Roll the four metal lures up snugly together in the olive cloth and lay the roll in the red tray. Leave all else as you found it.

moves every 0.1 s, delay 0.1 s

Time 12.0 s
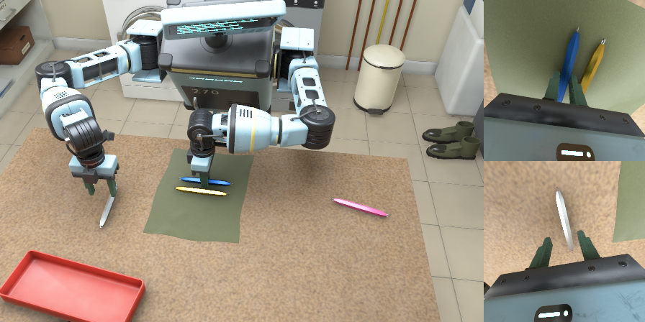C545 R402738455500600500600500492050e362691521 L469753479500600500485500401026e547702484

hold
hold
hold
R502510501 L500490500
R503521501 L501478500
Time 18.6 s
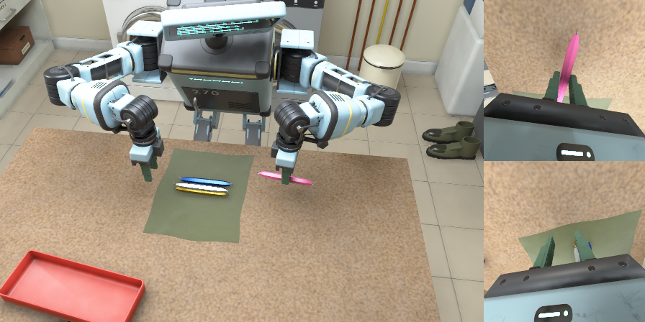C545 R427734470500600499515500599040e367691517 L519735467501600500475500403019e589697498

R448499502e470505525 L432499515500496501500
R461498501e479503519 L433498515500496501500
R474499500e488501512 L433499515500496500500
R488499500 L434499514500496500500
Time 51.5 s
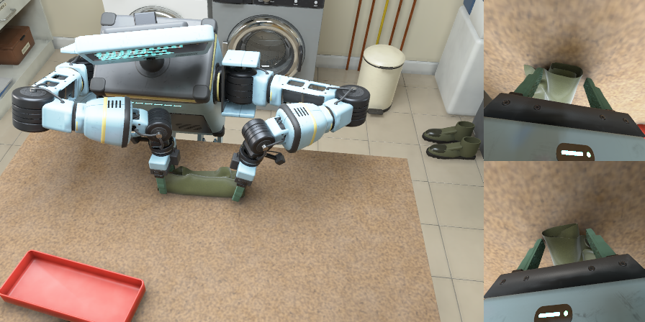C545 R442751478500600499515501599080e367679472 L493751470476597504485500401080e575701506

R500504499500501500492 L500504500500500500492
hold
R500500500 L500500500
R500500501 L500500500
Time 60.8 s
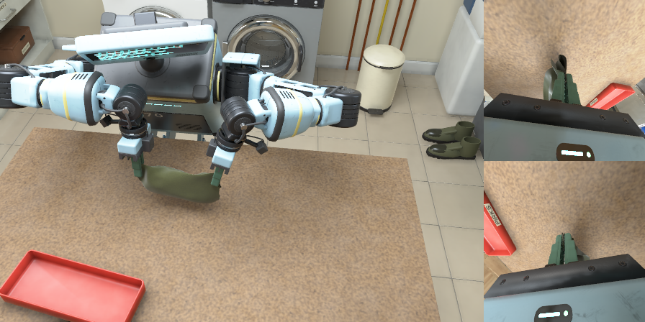C545 R425724455496598480518520596004e351668480 L474724446471595486482480404003e560688485

R465499458488502503500 L466500452488501503500e473495473
R465500457488502503500 L465500452487502503500e472498474
R465500456488502503500 L466500452487502503500e471498476
R465499457488502502500 L466499452487501503500
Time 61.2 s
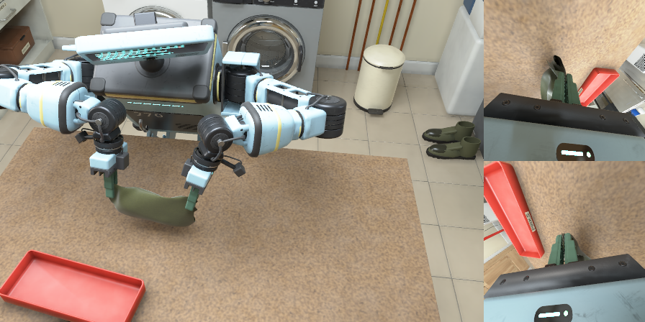C545 R410724436491593465519536591004e342669482 L459724426467590471480464409003e548686473

R465499457488501502500 L466499452488501503500
R465500457488501503500e486506504 L466499452488501503500
R465500456488502503500e488505504 L466499452487501503500
R466499456488502503500e489506503 L467499452487501503500
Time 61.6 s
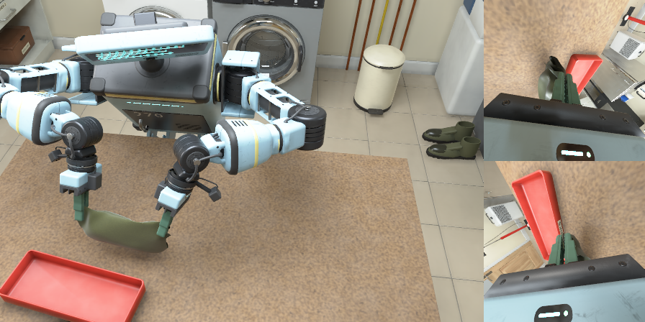C545 R395724417487586450520551584004e335673484 L444724405463583458480449416003e533687464

R466499457488502503500e490509501 L467498452487501503500
R465499457487502503500e491511500 L466498452487502503500
R465500457487502502500e492511500 L467499453487502503500
R468500460488501502500e495509499 L470499456488501502500
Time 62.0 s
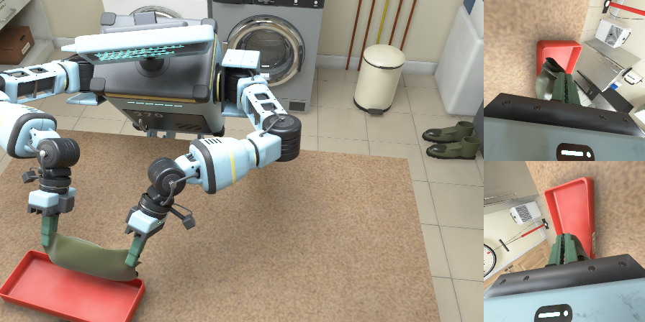C545 R380725399483576437520565573004e332677484 L429725385459574446480435427003e517691457

R472498465490501502500 L474497461489500502500
R480498475492501502500 L481497471492500502500
R488499484494501501500 L488498481494500502500
R495498492 L496497490496500501500
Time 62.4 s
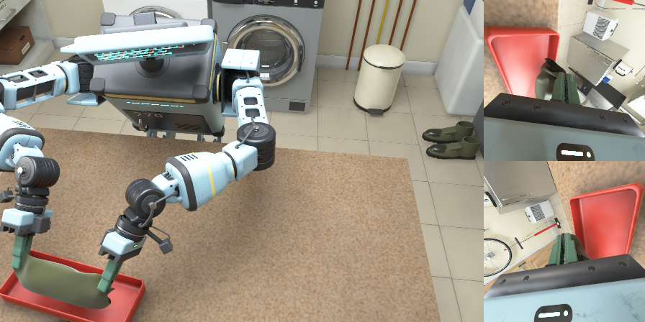C545 R371725387480569430519573566004e331680483 L419724373457567439481427434003e504694455

hold
L502498499
hold
hold
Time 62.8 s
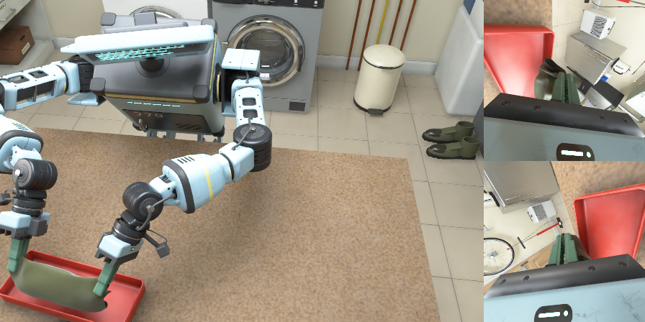C545 R370725386480568430519573565004e331681483 L419724372456566439481427435003e503694455

R500498500
hold
hold
hold
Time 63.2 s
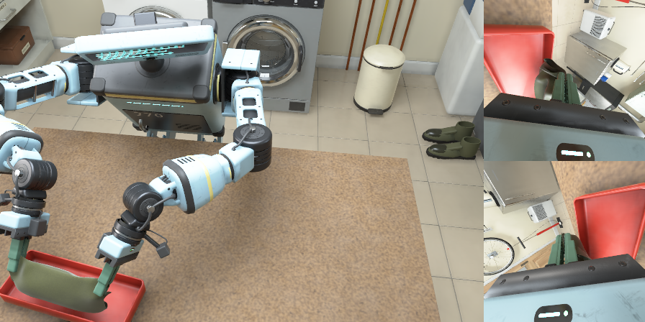C545 R370725386480568429519573565004e331681483 L419724372456566439481427435003e503694455

hold
hold
R500506501 L501506501
R500514502 L502514502e505504500
R500522503 L502521502e506507500
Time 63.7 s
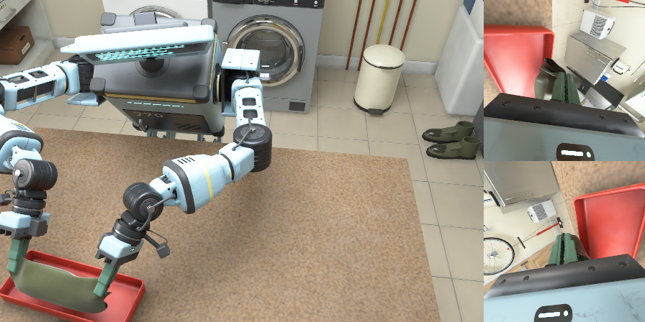C545 R370727386480568429519573565004e330682483 L419727372457566438481427435003e504695455

R500523503 L501522502e505509500
R501523505502501500500 L501523504502500499500e502508500
R502520507504501499500 L502521506504500499500
R503518509506500498500 L503518509507500498500
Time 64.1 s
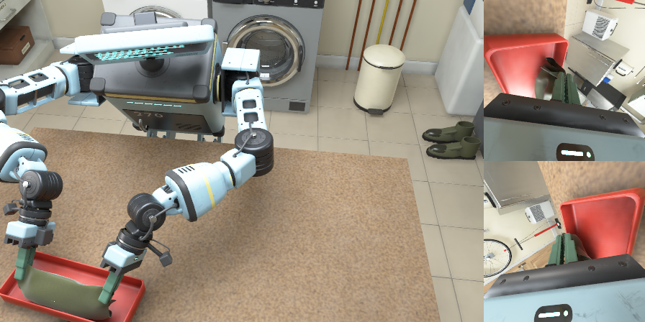C545 R371737388480570431520572567004e330686482 L419736373457567440481428434003e505699454

R503516510508500498500 L504517511509500497500
R503514511511500497500 L503515511511500497500
R504514511513500496500 L503515510513500496500
R503513508515500495500e507503495 L502513508516500495500
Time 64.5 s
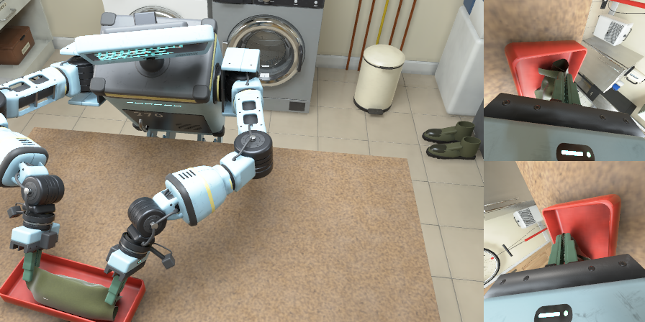C545 R372744392483579441523561576004e331688481 L421743377460577450478439424003e503700454

R502512507517500495500e510502494 L502511506517500495500
R501510506517500495500 L501510506517501495500
R501509505515500496500 L501509505515500496500
R500506503510500498500 L501506503509500497500
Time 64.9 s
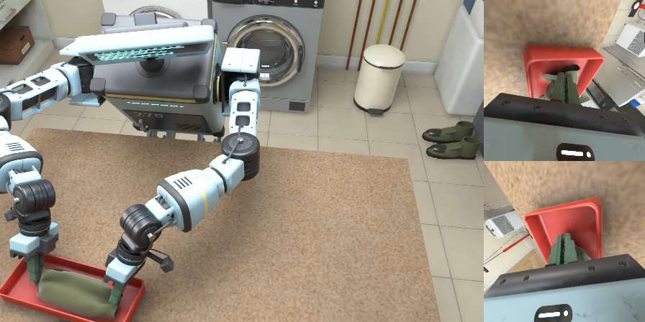C545 R373748394489592461526540588004e335690478 L421748380465589470474461412003e491702454

R500505502 L501503501
hold
hold
hold
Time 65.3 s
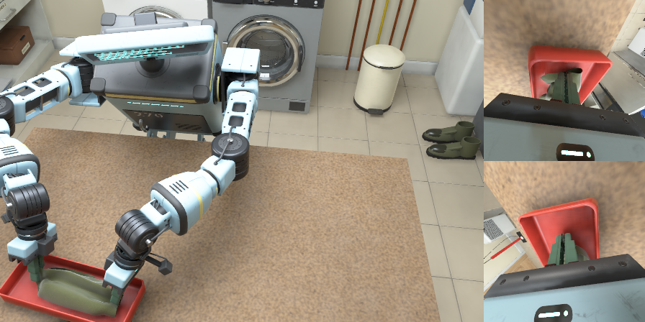C545 R373748395490594466526535590005e336690478 L422749381467591475473465410003e490702454

hold
R499504500501500500522 L500501499500500500522
R499503500 L500500500
R499502501 L500499500
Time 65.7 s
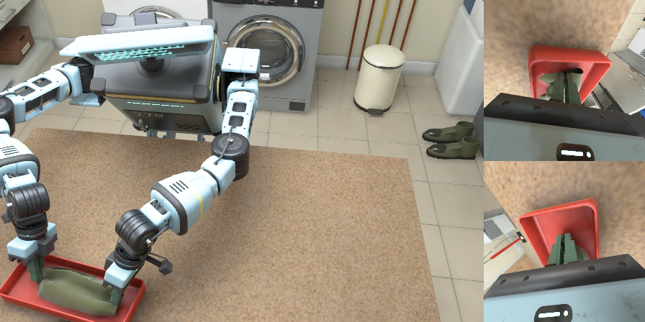C545 R373749395491594467526535590014e336691478 L422749381467591475473465410019e490702454

R499497500 L500496500
R497492501 L503492499
R494487502 L506487498
R492484503 L508484498
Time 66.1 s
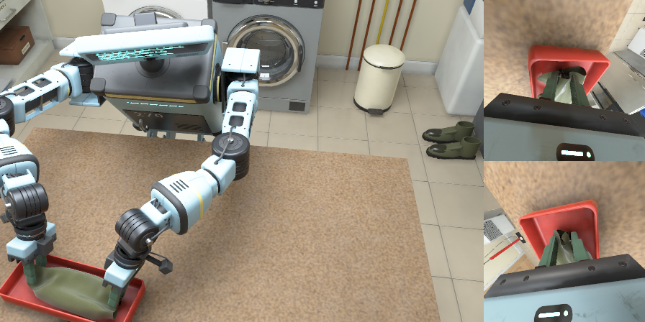C545 R372747395490594467526534590027e335689479 L423747380467591475473465410025e490700454

R493482505 L508481500
R494475508 L507475504
R494468511e492481510 L508469508e514481502
R495464514 L509464511e515479502
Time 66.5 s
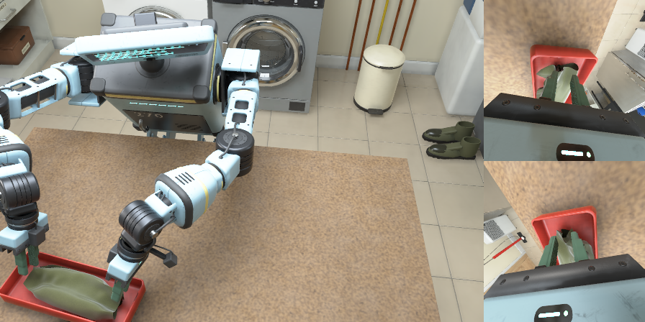C545 R369738398490594467526534590027e331684482 L426737381467591475473465410025e495695454

R495463515 L509463512
R496469513 L506469510
R496477509 L504477507
R498488505 L502488503
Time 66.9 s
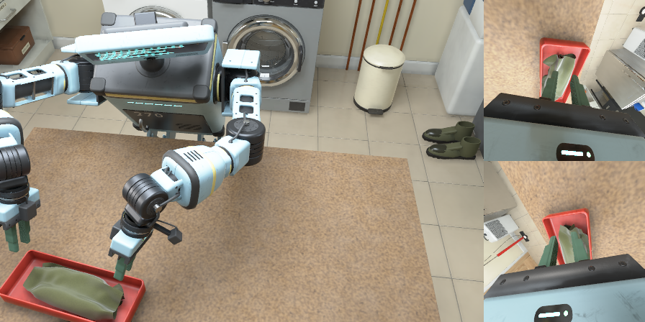C545 R367723404490594467526535590027e328678486 L429723385467591475473465410025e499688455

L501496501
hold
hold
R502507496503500499540 L496507497501500500540
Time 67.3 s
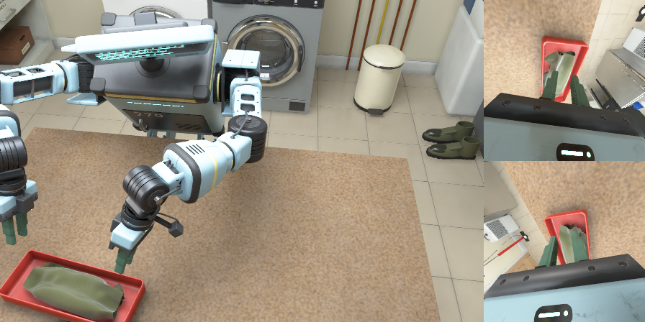C545 R367721405490594467526534590027e328677486 L430721386467591475473465410025e499688456

R504515492507500498540 L492514495501500500540
R506522488510500497540 L489520494501500500540e486507499
R507525486511500497533 L489521493501499500535e485507499
R508525486512500497500 L488521494
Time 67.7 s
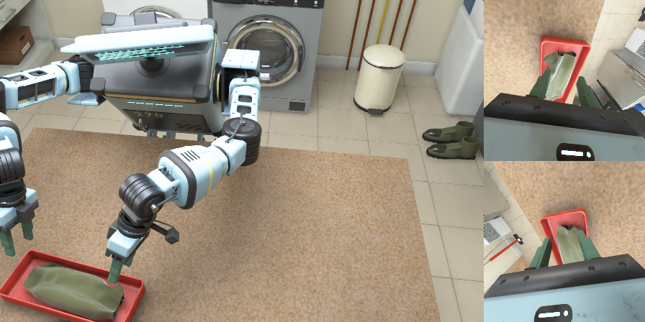C545 R368728401493597478527523593065e336682480 L426727384467591476473467410065e493691455

R508526486512500497500 L489521494501500500500
R507520487509500497500 L490517493501500500500
R505516491507500498500 L491515495
R502509495504500499500 L494509498
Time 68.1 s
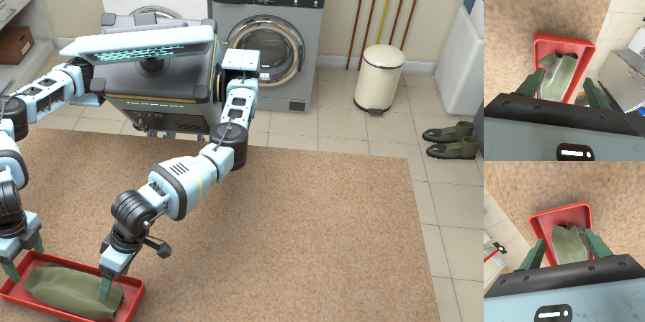C545 R372738395498600494528506596076e351690472 L422735381467592478474469409078e485695455

hold
hold
hold
R500509500 L500508497
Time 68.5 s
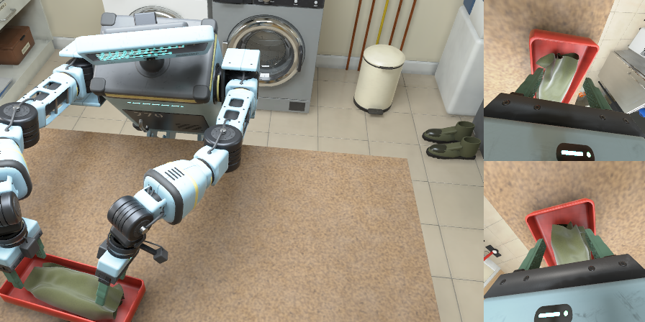C545 R372740395499600496528504596076e353691471 L421737381467592477474468409078e485696455

R500518500 L499517494
R500522500 L498520493
R500520500e497507499 L498517494500500499500
R500516500e498504501 L499515496
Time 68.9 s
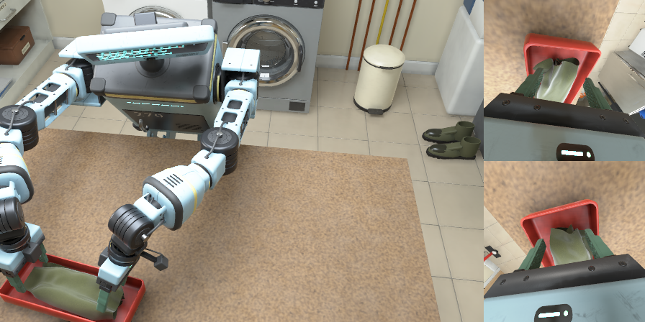C545 R372747395499600496528504596076e352695471 L420743379467592478474468409078e480700456

R500512500 L499512497
R500508500 L500507497
hold
hold
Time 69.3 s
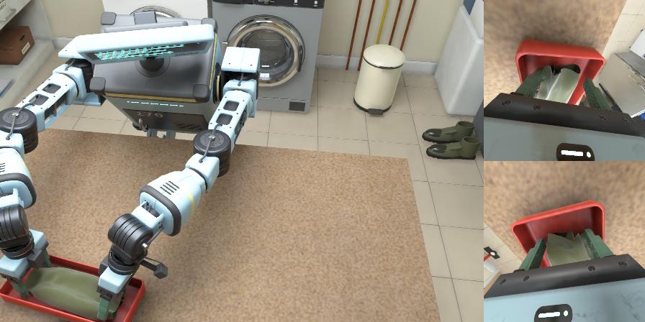C545 R372751395499600496528504596076e351696471 L420747377468592478474469409078e477701456

hold
hold
L500500500
R500500500500500500490 L499500500500500500484
R501500500500500500490
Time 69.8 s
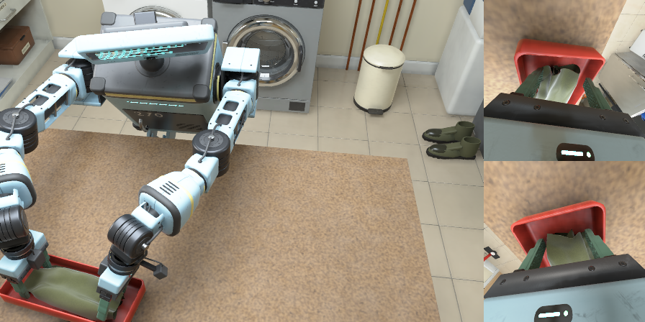C545 R372751395499600496528504596071e351696471 L420747378468592477474469409073e477701456

R501500499500500500490 L499501501500500500474
R500500499500500500490 L500502500
R500500499500500500490 L500503500500500500490
R500500499500500500490 L499503500500500500490
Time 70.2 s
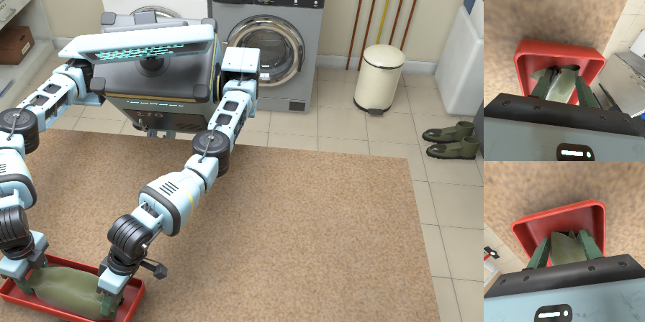C545 R372751394499600496528504596051e352696471 L419748378468592477474469409038e477702456

R500501498500500500490 L500503500500500500490
R500501498500500500490 L500503500500500500490
R500501499500500500490 L500503500500500500490
R499500499500500500490 L499504500500500500490
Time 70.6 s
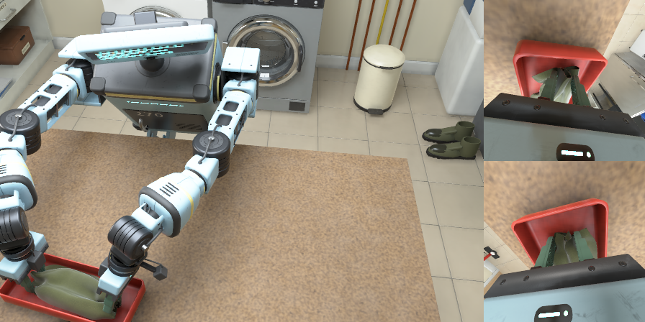C545 R372751394499600496528504596031e353697471 L420749378468592477474468409018e478702456

R499500499500500500490 L499503500500500500491
R500500499500500500490 L499502500500500500491
R500501500500500500490 L500501500500500500495
R500501500500500500492 L500501500
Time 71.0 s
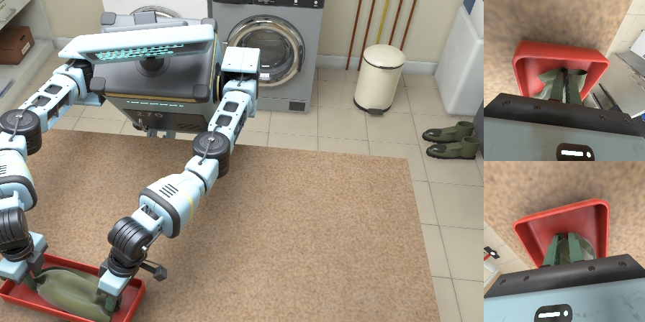C545 R372751393499600496528504596012e354697470 L419750378468592477474468409003e478703456

R500500500500500500494
hold
hold
L500501500501500500490
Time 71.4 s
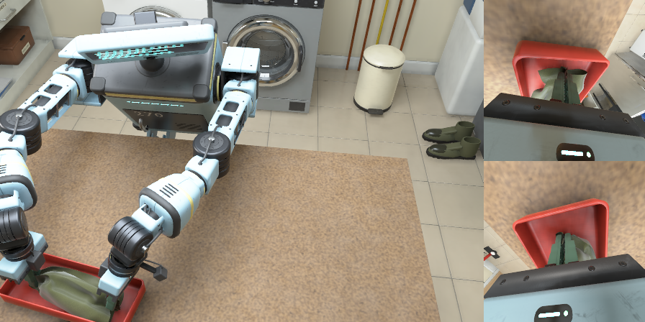C545 R372751394499600496528504596005e353697470 L419750378468592477474468409003e478703456

R500499499 L500498500500500500500
R500494498500500500490 L499493500
R500488497 L500487499499500501500
R499485496499500500500 L499484498498500501500
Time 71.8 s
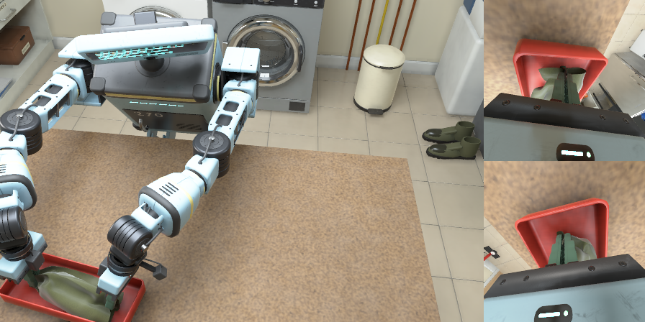C545 R372749393499600496528504596004e355696470 L419747378468592477474468409003e478701456

R499483496498500500500 L500482497497500501500
R498482496498500500500 L499480497497500501500
R498482496498500501500 L499479497497500501500
R499483496498500501500 L499481497496500501500
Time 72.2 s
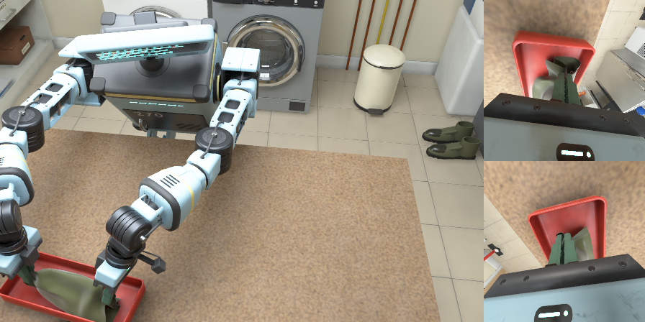C545 R371742391498600494528507596004e357693470 L419739376466590473474464410003e479698456

R499487497 L499486498
R500493498
L500497500
hold
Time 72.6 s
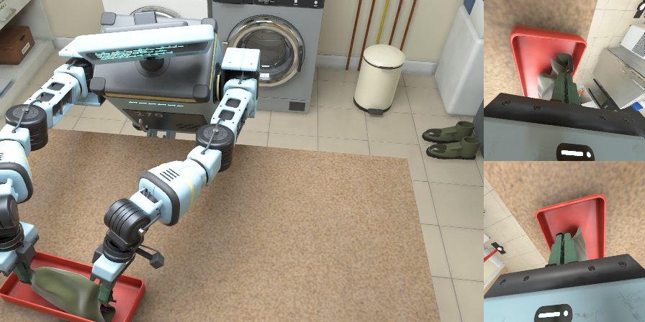C545 R371739390498600493528508596004e360692470 L419736376466590471474462411003e480696456

R500499501
hold
hold
hold
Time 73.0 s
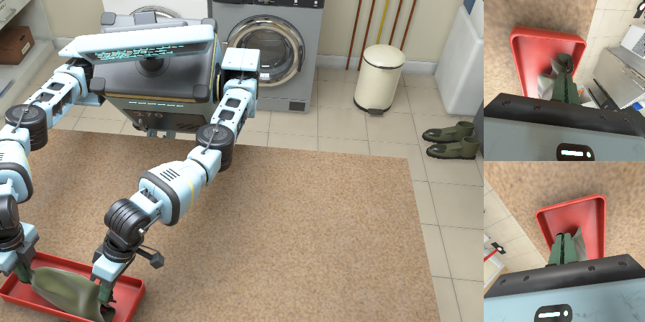C545 R371739390498600493527508596004e359692470 L419735376466590471474462411003e480696456

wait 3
R500499501 L500498501
R501500506501500499500 L501496505502500500500
R503502511503500499500 L503493510504500499500
R503503513504500499500 L504493514505500499500
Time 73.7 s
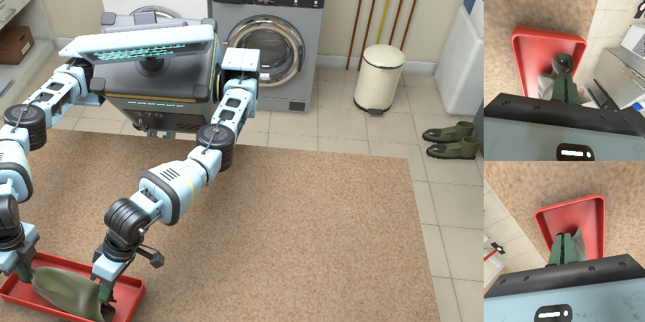C545 R372739392498600494528506596004e356692471 L419735377466590473474464410003e481695456

R504504513505500498500 L504497515505500499500e513493499
R503506510504500498500 L504502512504500499500
R502508506504500499500 L503506508503500500500
R500510503 L501509504
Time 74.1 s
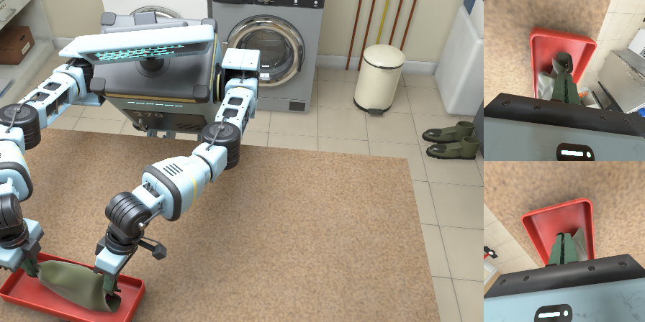C545 R373742396500600500528500596004e354693471 L420735382468592478474469408003e485694455

R501511500 L500510499
R499509497 L498509494499500500500
R498508496 L497508491498500500500
R499507495499500500500 L497507489498500500500
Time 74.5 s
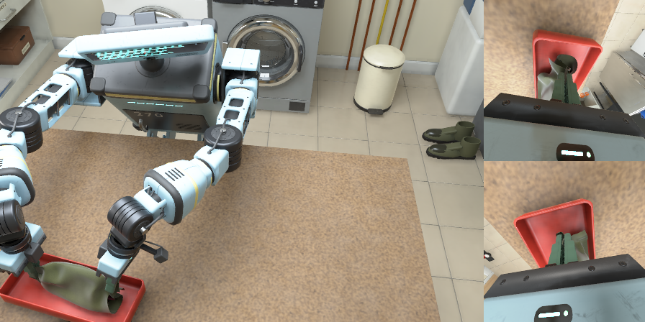C545 R373746396501600502528498596004e356696470 L420739381468592479474470408003e483696455

R499506495498500501500 L497505489
L498503493499500500500
R499501499 L499501498
hold
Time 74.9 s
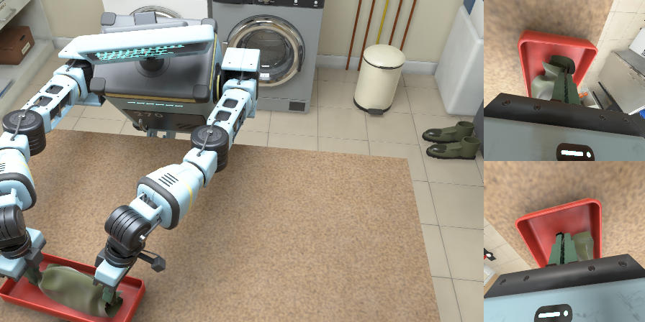C545 R372748394500600500528500596004e356696470 L419741378468592477474468409003e477698457

hold
hold
hold
R500500500500500500526 L500501500500500500526
hold
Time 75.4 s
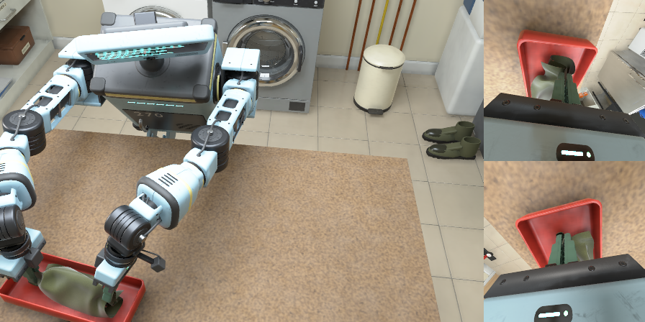C545 R372748394500600500528500596010e356696470 L419741378468592477474468409003e477698457

L500502499
R500499500 L501501500
R497493501 L504495500
R494487502e496491501 L508487500
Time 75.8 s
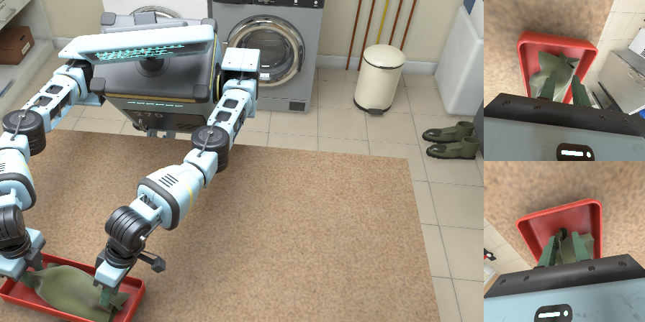C545 R372747394500600500528500596030e356696470 L420740378468592477474468409029e478697456

R492483503e493487504 L509482502
R493482505 L509479504
R494476508 L510472508
R494469512 L510465511
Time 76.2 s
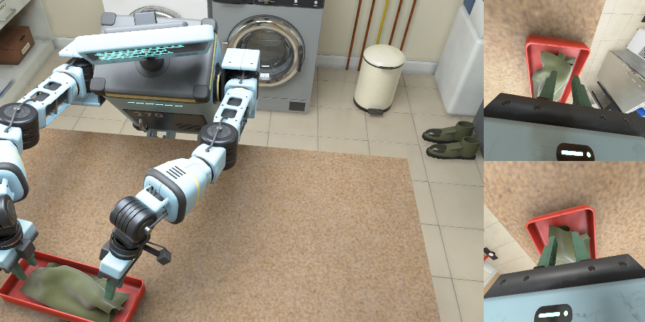C545 R369739397500600500528500596030e352690472 L424731379468592477474468409029e485693456

R494463515 L510467512
R495462515 L508475510
R496469512 L504487505
R497478509
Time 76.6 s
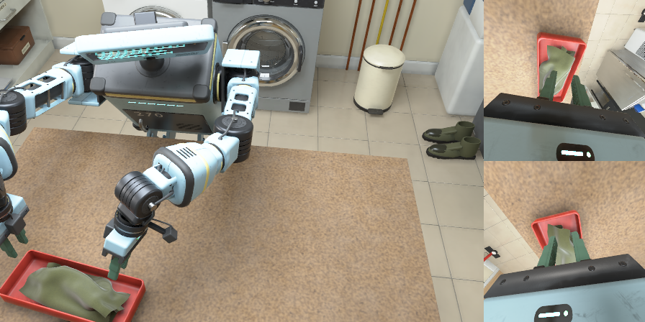C545 R367723402500600499527501596030e345682476 L427720383468592477474468409029e491687456

R498489505
hold
hold
R500500500
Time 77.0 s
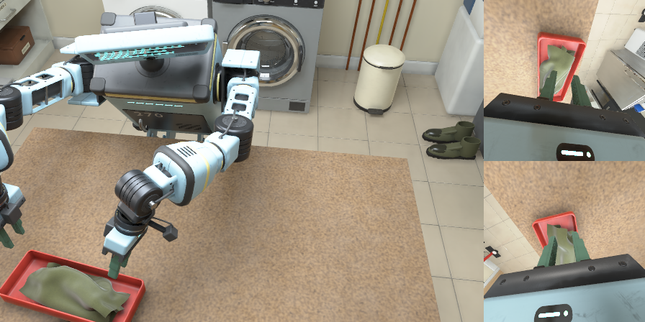C545 R366720404500600500528500596030e344681476 L427720383468592477474468409029e491687456

R500501499500500500540 L500501500500500500533
R502508495500500500540e505501499 L498508497498500499500
R505516491499500500536 L495515494497499499500
R507522487498500500500 L493520493496498498500
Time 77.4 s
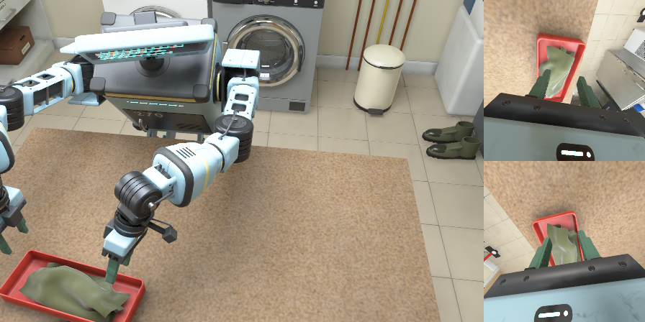C545 R367723402500600499527501596065e346682476 L426723382469592475474466410062e491689456

R507525485497501501500 L493522492496498498500
R507526485 L493524491496499497500
R507525485498500501500 L494524491495499497500e492506499
R506525488 L494522492496499498500
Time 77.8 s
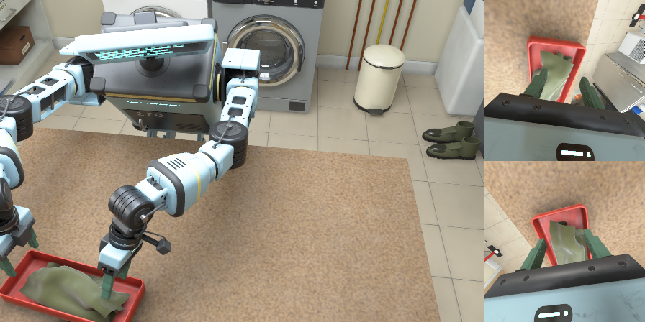C545 R370734395499600496528504596072e352688472 L423733378473591468474461411062e487693455

R504524492498500500500 L495521493497499499500
R502523496 L496520494
R500522499 L497517495
R500519500 L499515496
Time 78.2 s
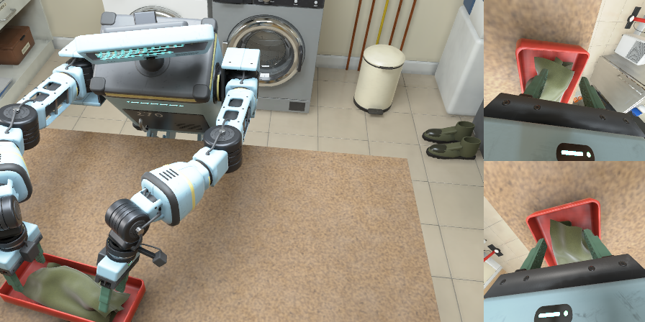C545 R372745393499600495528505596072e353694471 L421742376474590466475460412062e484697455

R500515500 L500514497
R501513500 L500512498
R500512500 L499510499
L499505499
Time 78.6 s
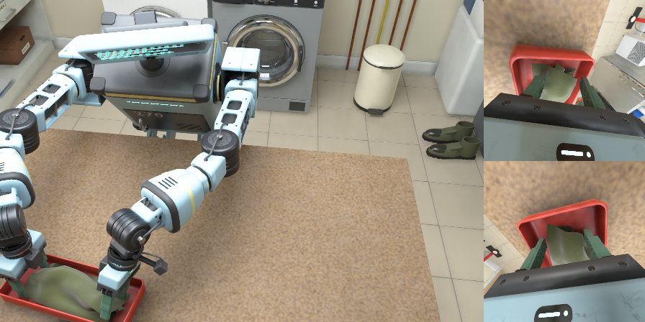C545 R372751393499600495528506596072e352697471 L421747375474590466474459412062e483700455

R500502500
hold
hold
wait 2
R500500500500500500485 L500501500499499499488
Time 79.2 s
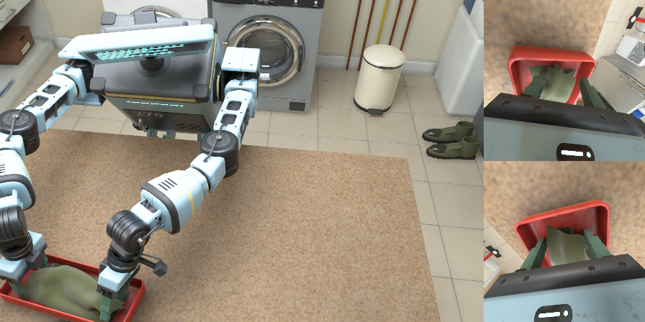C545 R372751393499600495528506596072e352697471 L421747375474590466475459412062e483700455

R500500499500500500471 L499502500499499499475
L499502500500500500500
R501501499500499500479 L499503500500500500490
L500503500500500500490
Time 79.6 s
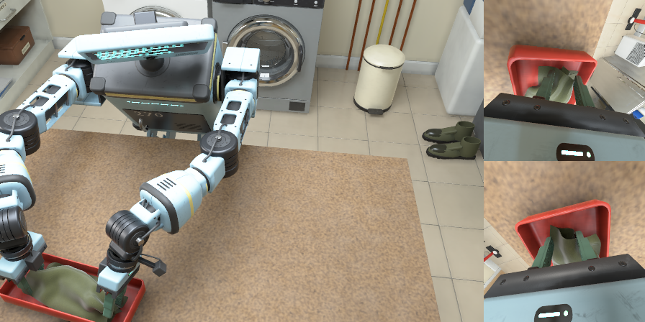C545 R372751393499600495528506596030e352697471 L421748375475590465475459412032e483701455

R501501500500500500490 L500504500500500500490
R500500499500500500490 L500504500500500500490
R500501499500500500490 L499504500500500500490
R500501499500500500491 L499503500500500500491
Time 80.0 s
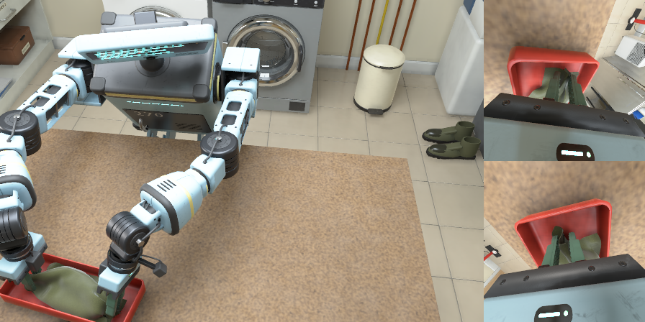C545 R372751393499600494527506596010e353697471 L421749375475590465475459412013e483701455

R500501499500500500495 L499503500500500500494
R500500500500500500495 L499503500
L499504500
hold
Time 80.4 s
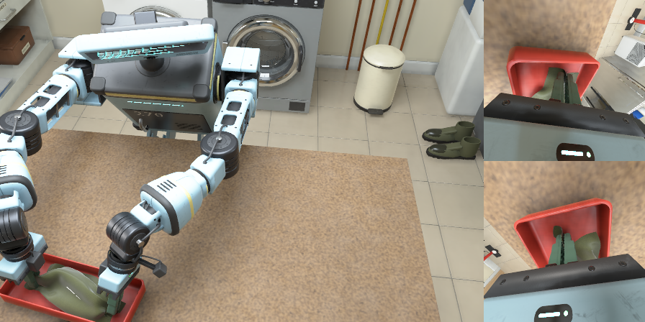C545 R372751393499600494527506596003e353697471 L421750375474590465475459412005e483702455

R500501499
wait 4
L500504500
hold
R500501499
